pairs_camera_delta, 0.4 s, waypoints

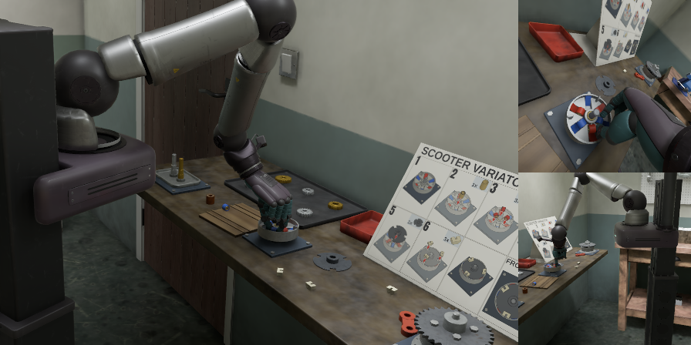R 36 126 1393, -3 93 36, 88 19 -43, 6, tips 15 31 124, 16 60 125, 7 46 63, -11 43 56, -22 42 51. Base. Camera 624, 7 -94 -33

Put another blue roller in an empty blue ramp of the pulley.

position x=+0 y=-5 z=-2 grip=+4 thumb thumb_x=+2 thumb_y=-3 thumb_z=+1 index index_x=+0 index_y=+2 index_z=+0 middle middle_x=+0 middle_y=-1 middle_z=+1 ring ring_x=+0 ring_y=+0 ring_z=+0 little little_x=+0 little_y=+0 little_z=+0
